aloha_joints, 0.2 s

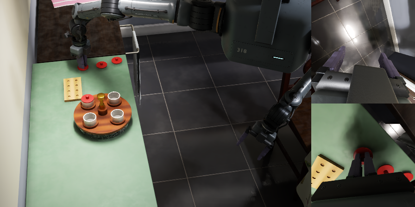R joints 104 77 119 59 54 23 46, -11 -819 885, 0 0 -100, -99 15 0, 12. L joints -52 5 -25 127 -1 -55 11, 161 34 789, 26 -38 -89, -15 -92 35, 94. Torso joints 469. Base. Camera 1464 87 2193, -69 -25 -68, -34 94 0
[-0.902, 0.079, -0.439, 2.217, -0.009, -0.963, 0.188, 1.00, 1.815, 1.340, 2.071, 1.032, 0.937, 0.401, 0.803, 0.13, 0.469, 0.000, 0.000, 0.000]

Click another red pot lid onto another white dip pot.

[-0.901, 0.079, -0.438, 2.217, -0.011, -0.963, 0.189, 1.00, 1.826, 1.244, 1.980, 1.150, 0.997, 0.325, 0.821, 0.00, 0.469, 0.000, 0.000, 0.000]
